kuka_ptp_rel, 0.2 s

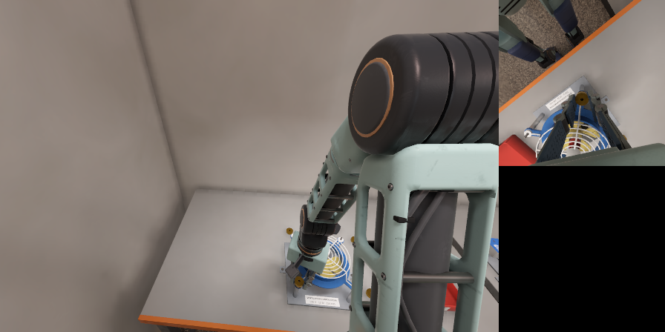R joints -9 21 -5 141 5 19 20, 330 22 920, 0 0 -100, 35 94 0, 27. Torso joints 422. Base. Camera 7 144 1575, 81 9 -58, 11 -99 0

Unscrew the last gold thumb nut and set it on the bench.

PTP_REL {A1 6.30, A2 -0.10, A3 6.67, A4 0.21, A5 -7.12, A6 -0.44, A7 -19.05}
GRIP(19.2)
